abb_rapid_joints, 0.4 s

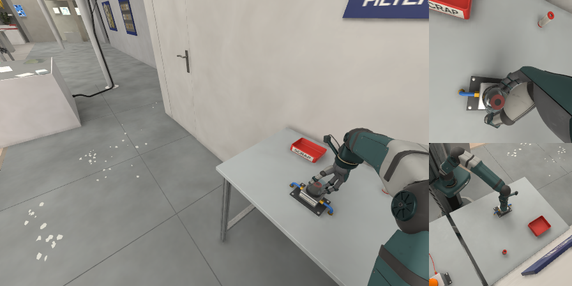R joints -3 28 84 68 62, 590 63 89, -32 51 -80, 41 -68 -60, 64, tips 14 8 125, 21 88 125, 3 87 125. Torso joints 511. Base. Camera 15 215 626, 69 39 -61, 49 -87 0
MoveAbsJ [-2.9,28.5,84.0,67.8,61.6], vmax, fine, tool0;
g_MoveTo 64.3;
Set_thumb [14.1,8.0,124.5];
Set_index [21.1,87.6,125.0];
Set_middle [3.0,86.9,125.3];
Set_torso [510.5];
Set_base [0.0,0.0,0.0];

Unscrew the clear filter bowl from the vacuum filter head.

MoveAbsJ [-5.1,33.8,75.4,70.8,9.4], vmax, fine, tool0;
g_MoveTo 49.3;
Set_thumb [15.4,19.6,124.2];
Set_index [21.4,79.9,125.0];
Set_middle [3.8,81.8,125.0];
